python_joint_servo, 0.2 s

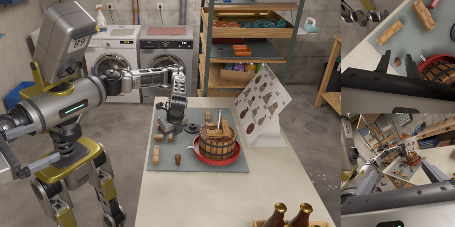R joints 32 45 21 118 -47 85 -8, 320 -214 413, 8 99 -7, 96 -9 -25, 110. L joints 79 68 -79 121 -83 105 -140, 316 287 128, -25 7 -97, 25 97 0, 37. Torso joints 481. Base. Camera 915 -430 836, -54 65 -53, 77 64 0
right.servo_j([0.558, 0.786, 0.366, 2.065, -0.828, 1.491, -0.147])
right.gripper.move(0.110)
left.servo_j([1.383, 1.183, -1.372, 2.115, -1.452, 1.832, -2.442])
left.gripper.move(0.037)
torso.move(0.481)
base.move(0.000, 0.000, 0.000)

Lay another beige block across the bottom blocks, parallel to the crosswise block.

right.servo_j([0.560, 0.787, 0.365, 2.064, -0.827, 1.490, -0.146])
left.servo_j([1.340, 1.108, -1.437, 2.213, -1.563, 1.789, -2.575])
torso.move(0.480)
